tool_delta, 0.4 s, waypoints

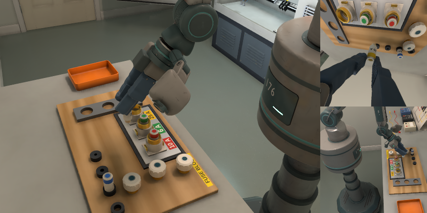R -81 418 557, -60 79 -13, 21 0 -98, 20. Camera 566, 0 60 80, 100 0 0

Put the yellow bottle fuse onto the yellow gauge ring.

R529397493515500519496
